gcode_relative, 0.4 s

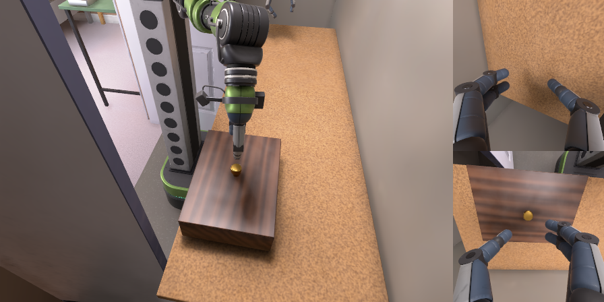R 262 -566 1023, -2 4 -100, -18 98 4, 54, tips 0 -36 145, 12 35 147, -12 35 146. L 316 352 974, 43 0 -90, -90 0 -43, 63, tips 0 40 146, 12 -40 147, -12 -39 146. Base. Camera 324 -982 1451, -14 66 -74, 98 20 0

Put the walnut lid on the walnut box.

M2
